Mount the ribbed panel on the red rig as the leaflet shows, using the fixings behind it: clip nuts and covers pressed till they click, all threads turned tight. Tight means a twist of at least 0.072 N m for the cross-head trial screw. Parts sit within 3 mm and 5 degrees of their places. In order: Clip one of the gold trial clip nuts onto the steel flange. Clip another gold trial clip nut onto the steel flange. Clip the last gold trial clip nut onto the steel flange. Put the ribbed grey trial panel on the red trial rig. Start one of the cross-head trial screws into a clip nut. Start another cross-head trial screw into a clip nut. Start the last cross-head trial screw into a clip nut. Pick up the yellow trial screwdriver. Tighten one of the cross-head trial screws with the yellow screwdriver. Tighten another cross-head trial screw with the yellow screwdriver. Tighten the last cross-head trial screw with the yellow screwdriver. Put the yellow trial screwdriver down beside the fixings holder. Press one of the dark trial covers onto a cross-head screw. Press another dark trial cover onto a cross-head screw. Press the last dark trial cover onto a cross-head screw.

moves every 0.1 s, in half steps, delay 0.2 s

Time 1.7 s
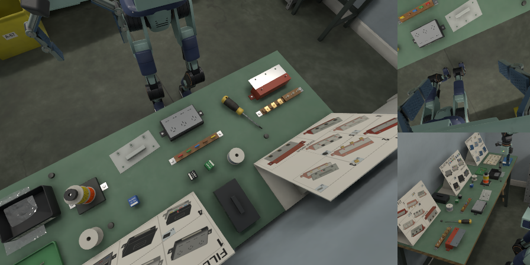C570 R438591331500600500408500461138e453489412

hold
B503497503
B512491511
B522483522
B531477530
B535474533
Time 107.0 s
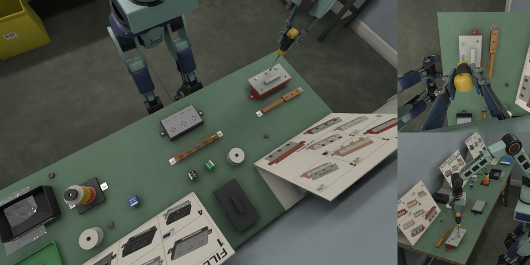C570 R579620372500600499578500438030e513503407

R499500496500392500500
R498500497500392500500
R497498500500392500500e492498479
R497498500500390500500
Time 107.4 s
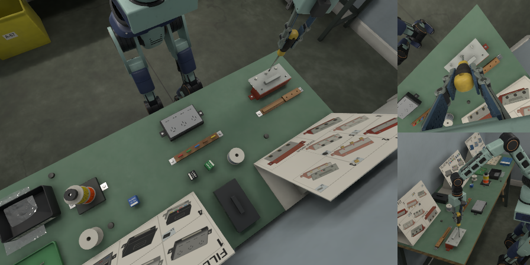C570 R579620371500600499599500516030e511502401

R496500501498390501500
R494500499500400500500e486500461
R497498500501438502500
R500498500500480500500
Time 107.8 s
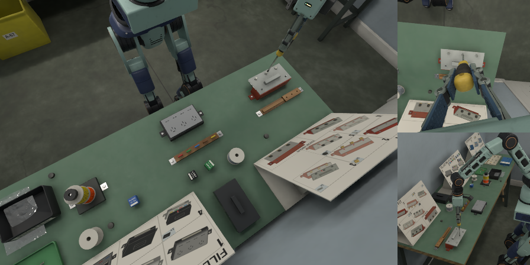C570 R578620371500600499554501584030e508502396

R501500502
R500500500500500500500
hold
hold
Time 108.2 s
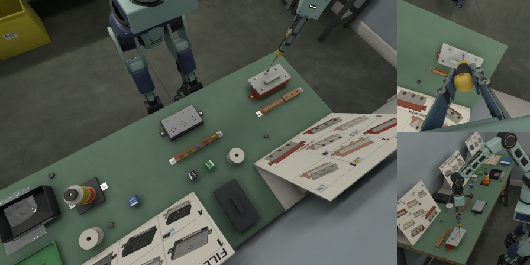C570 R577620371500600499538501592030e507502392

R500502500
R500506500e500502487
R500510500e500504483
R499512498502506499500e499506486
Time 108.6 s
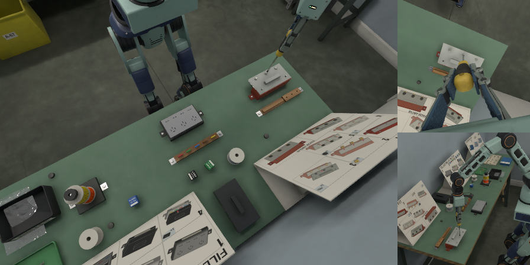C570 R578620371500600499538501592030e507502392

R499508498502546499500e502504496
R498506497500588500500e507500512
R498506497500606500500
R496506498500608500500
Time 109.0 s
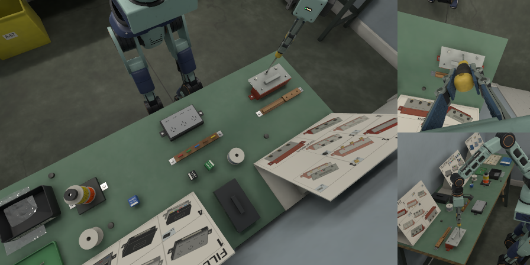C570 R577622370500600500559500581030e507503390

R496506498500612500500
R496506498500612500500
R496506501500610500500e511500532
R496506501500610500500
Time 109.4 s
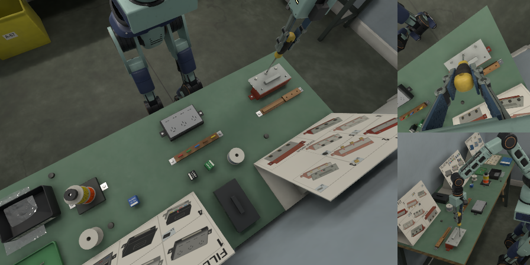C570 R576622369500600500599500511030e508502394

R495506504500610500500
R495506504500610500500
R496506505500610500500
R498506504500612500500e512506533
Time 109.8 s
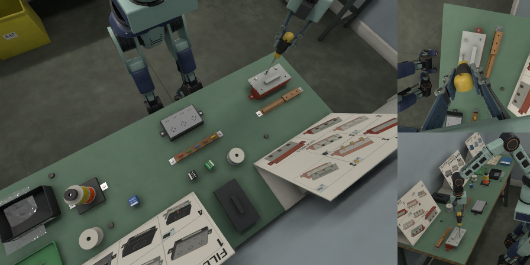C570 R575622370500600500575500434030e510502400

R499506506500612500500
R499506506500610500500
R499506506500612500500
R501506504500610500500e515510534
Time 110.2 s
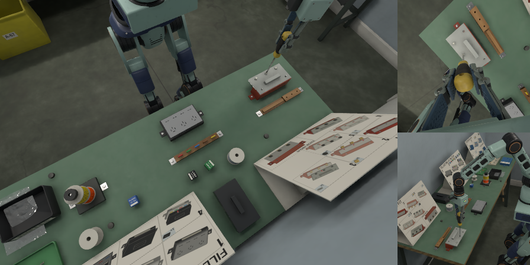C570 R575622371500600500502500400030e512502407

R502506506500612500500
R504506505500610500500
R504506505500612500500
R505506504500610500500e520518537
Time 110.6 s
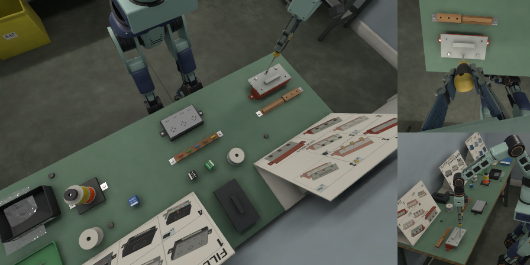C570 R575622372500600500427500432030e514504413

R505506504500612500500
R506506501498612501500
R506506501500610500500
R504506499500610500500e522526536
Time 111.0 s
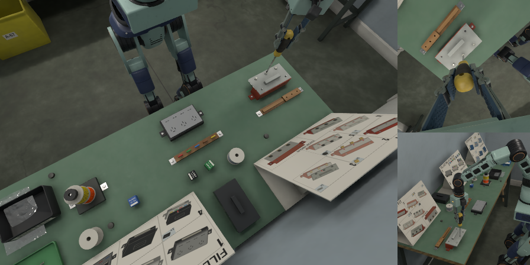C570 R576622372500600500400500508030e518507421

R504506499498610501500
R504506499498612501500
R503506498498610501500
R502506496500610500500
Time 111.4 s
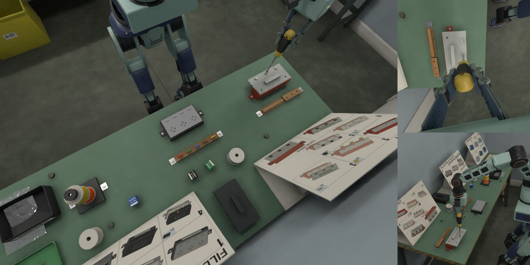C570 R577622372500600500439500579030e522512427

R501506494500612500500e522538533
R499506496498610501500e527548540
R500506497498612501500
R500506497498602501500e520540530
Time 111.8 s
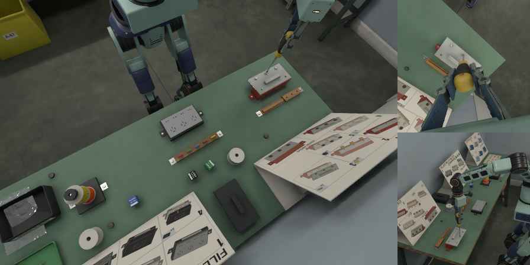C570 R577621370500600501518499598030e526518433

R499506498498564501500
R500506500498522501500
hold
hold
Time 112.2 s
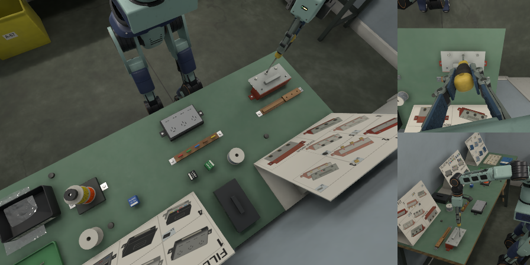C570 R577621370500600500569500572030e530525439

R500498500500496500500
R500490503500486500500
R501488504498448501500
R502494506498410501500
R502498503500394500500
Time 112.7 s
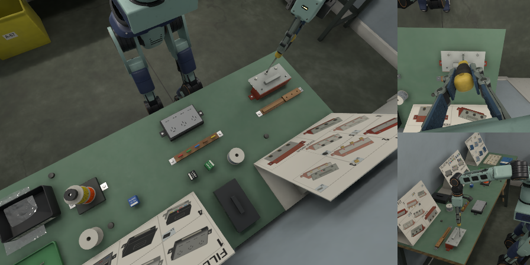C570 R577621370500600500567500574030e529524439

R501498504502392499500e483470478
R499498506502392499500
R498500507500390500500
R496500505500390500500
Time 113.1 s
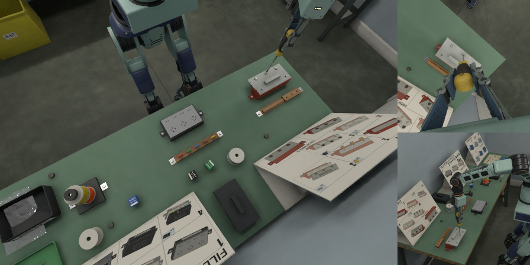C570 R577620371500600500499500600030e525518435

R495500504500392500500
R494498502500392500500e482476473
R494498502500390500500
R496500501500392500500
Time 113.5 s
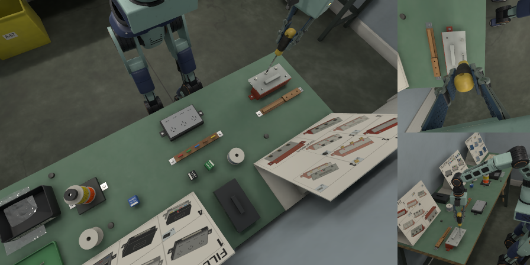C570 R577620372500600499425500567030e521511428

R496500498500390500500
R496500498500392500500
R494498499500392500500e486486471
R495498496500394500500
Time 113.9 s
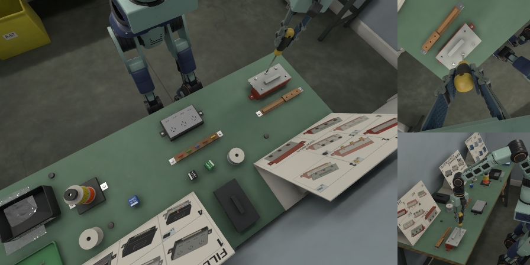C570 R576620372500600499401500489030e517506421

R496500495500392500500
R498500494500392500500
R498500494498390501500
R499498496498392501500e492496476
